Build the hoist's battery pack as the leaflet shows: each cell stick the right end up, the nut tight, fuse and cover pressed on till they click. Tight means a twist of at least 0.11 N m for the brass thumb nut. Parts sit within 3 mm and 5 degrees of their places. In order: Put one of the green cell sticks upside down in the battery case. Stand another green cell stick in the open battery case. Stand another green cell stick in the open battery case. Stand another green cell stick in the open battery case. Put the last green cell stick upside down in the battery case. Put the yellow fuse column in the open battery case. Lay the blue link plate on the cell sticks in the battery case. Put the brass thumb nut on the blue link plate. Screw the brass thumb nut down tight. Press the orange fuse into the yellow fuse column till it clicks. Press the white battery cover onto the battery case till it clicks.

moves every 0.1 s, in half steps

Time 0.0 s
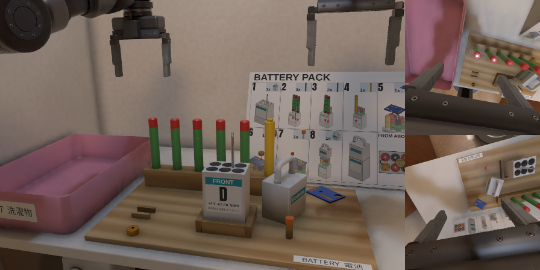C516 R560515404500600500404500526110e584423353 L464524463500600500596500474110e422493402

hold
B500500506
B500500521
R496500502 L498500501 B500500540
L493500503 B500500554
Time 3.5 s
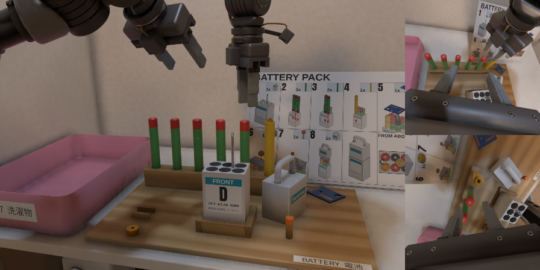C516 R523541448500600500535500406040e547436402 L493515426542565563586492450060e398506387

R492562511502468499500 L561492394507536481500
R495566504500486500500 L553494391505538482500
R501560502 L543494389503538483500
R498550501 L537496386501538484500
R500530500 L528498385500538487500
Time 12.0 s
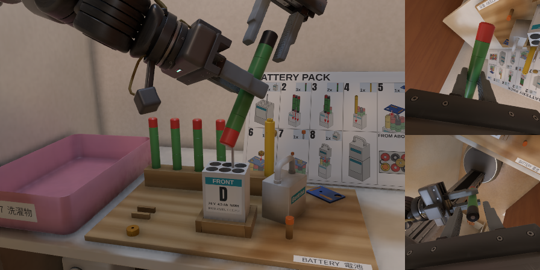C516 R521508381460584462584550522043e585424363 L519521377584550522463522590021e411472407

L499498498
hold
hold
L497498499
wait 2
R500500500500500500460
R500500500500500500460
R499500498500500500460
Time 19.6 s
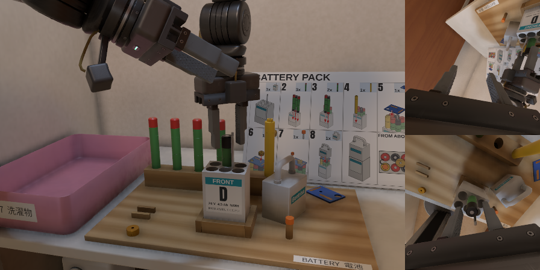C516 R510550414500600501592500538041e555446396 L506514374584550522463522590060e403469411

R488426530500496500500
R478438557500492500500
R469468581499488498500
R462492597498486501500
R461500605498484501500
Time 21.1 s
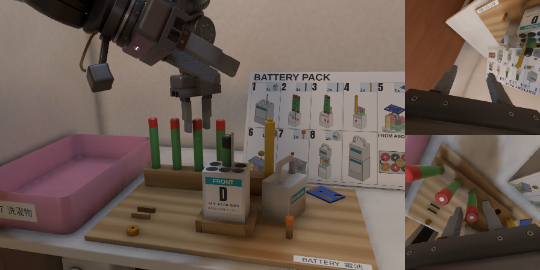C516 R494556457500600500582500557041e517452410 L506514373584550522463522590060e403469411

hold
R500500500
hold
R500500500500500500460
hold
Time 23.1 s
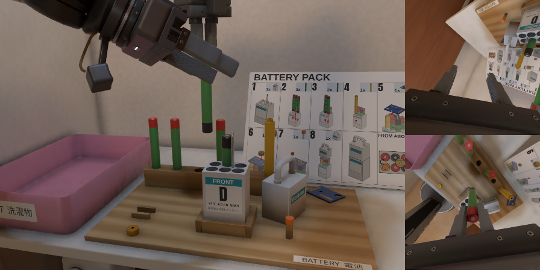C516 R500513431500600501571500570021e545419401 L506514374584550522463522590060e403469411

R519482414498490501500
R518518421500494500500
R513540443
R506538471497498499500
R500522491
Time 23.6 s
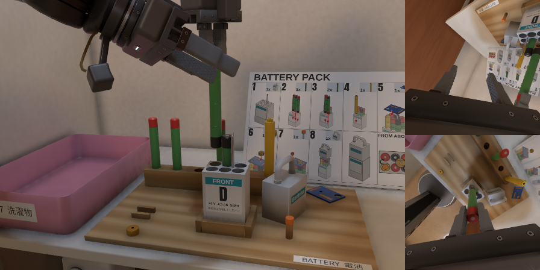C516 R504518417500600500568500574021e554421396 L507514373584550522463522590060e403469411

hold
hold
hold
hold
hold
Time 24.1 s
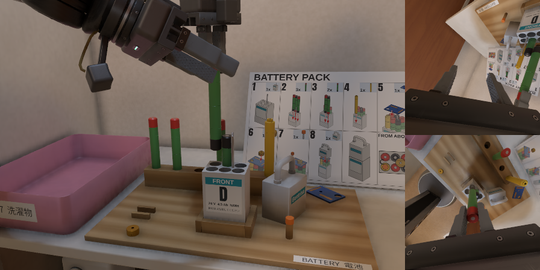C516 R504519417500600500568500574021e553421396 L506514373584550522463522590060e403469411

R498518501
R496536500
R495544498
R497540499e491524509
R500546500e493530508
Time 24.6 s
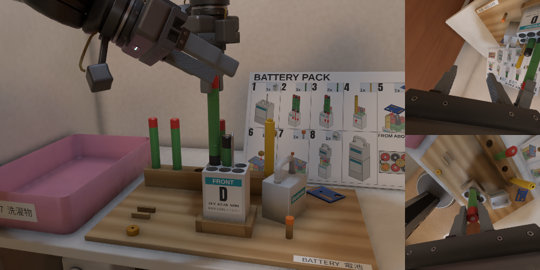C516 R503528417500600500568500574022e552427398 L506514374584550522463522590060e403469411

R502556499e494540507
R501574497501500502500e496554506
R499586498e492562506
R500588500e489564505
R500578500e488558503
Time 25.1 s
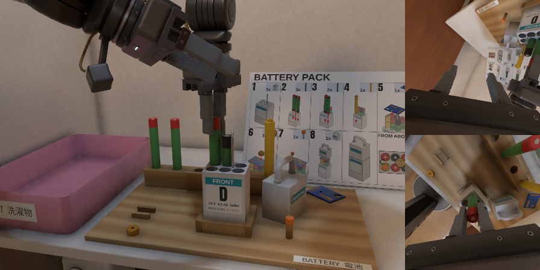C516 R503548417499600500568501574021e550441400 L506514374584550522463522590060e403469411

R500558500e490542502
R499538498
R499516498
R499504498
hold
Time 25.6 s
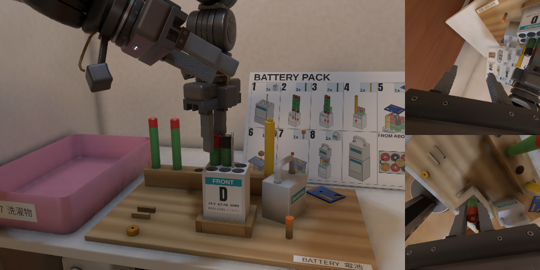C516 R503555417499600500568500574021e549447400 L506514373584550522463522590060e403469411

hold
hold
R500504500500500500519
hold
hold
hold
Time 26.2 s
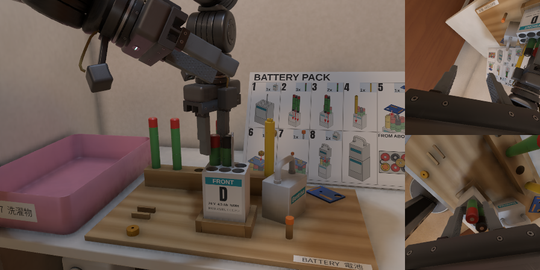C516 R503555417500600500568500574040e548447400 L506514374584550522463522590060e403469411

R499484498
R499458498
R494436511500498500500
R484426532500494500500
R472440557500488500500
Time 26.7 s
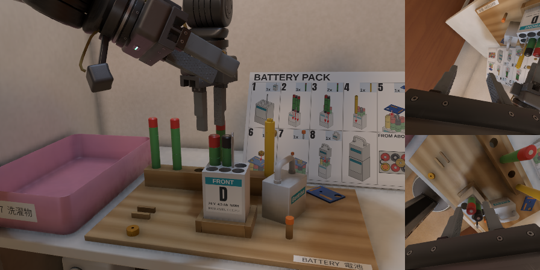C516 R501543421499600501566500576040e549440401 L506514373584550522463522590060e403469411

R459468581500484500500
R450492596498480501500
R447500604499480498500
R449500603499480498500
R450500601502480499500
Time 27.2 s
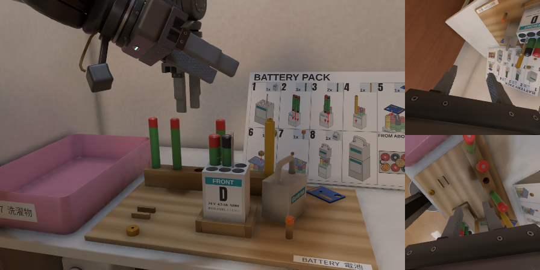C516 R489540446500600499552501586040e529438409 L506514374584550522463522590060e403469411

R454508590502480499500
R460524579502484499500
R472542557502488499500
R487560528
R499564507
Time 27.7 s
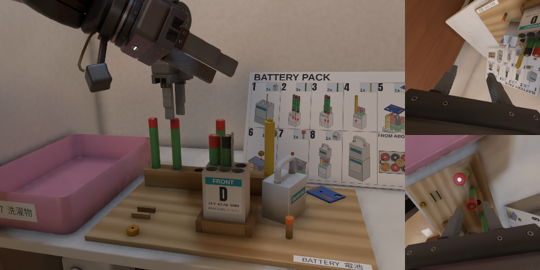C516 R482550460500600500542500591040e507447412 L506514374584550522463522590060e403469411

R504558498
R502538499
hold
hold
R499500498
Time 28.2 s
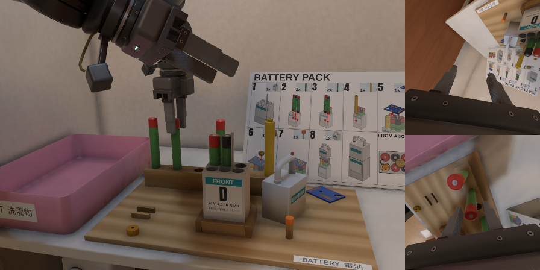C516 R482556460500600500543500590040e503454411 L506514374584550522463522590060e403469411

hold
R502500499500500500460
hold
hold
hold
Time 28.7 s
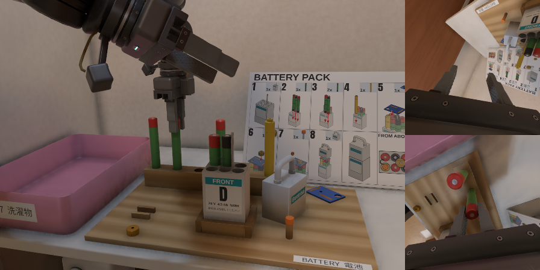C516 R482556460500600500543500590022e504454411 L506514374584550522463522590060e403469411

hold
hold
R500494500
R500472500
R500442500
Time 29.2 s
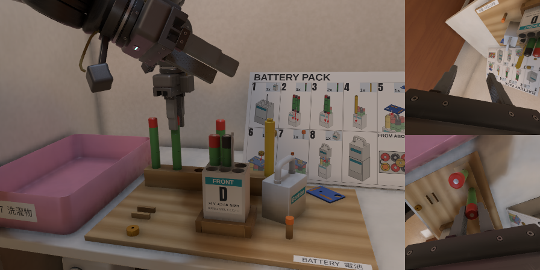C516 R482553460500600500543500590021e505452411 L506514374584550522463522590060e403469411

R501410497500498500500
R507392490500496500500
R520392473501492502500e572420497
R536406450498488501500e596426488
R551420434498486501500e604434478
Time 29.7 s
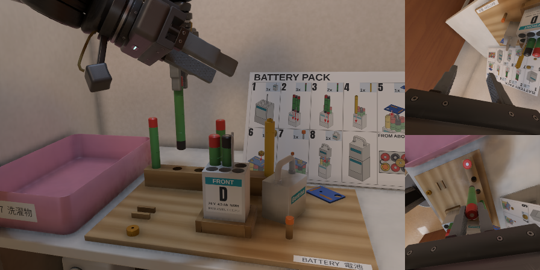C516 R487529453500600500536500593021e520433411 L506514374584550522463522590060e403469411

R556428427498486501500e596432470
R557428425500486500500e598438463
R557428423500484500500e591440458
R555428424498484501500
R557432423497486499500
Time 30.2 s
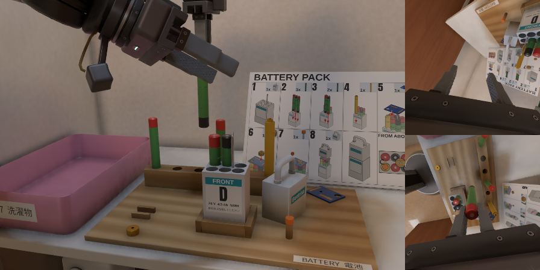C516 R501511434499600501524499597021e543418401 L506514374584550522463522590060e403469411

R561442418497486499500
R564456415498486501500
R563482413498488501500
R559508419500492500500
R539542446
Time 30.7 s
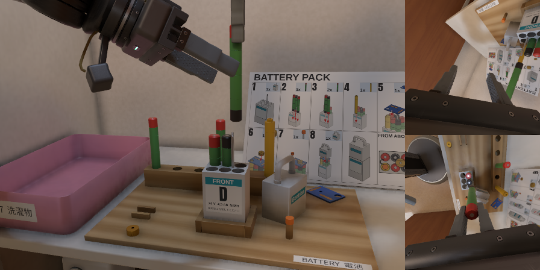C516 R516506414500600501514499599021e563412386 L506514373584550522463522590060e403469411

R516566477e513542500
R499568498497498499500e494538516
R497554504e493530514
R496528502
hold
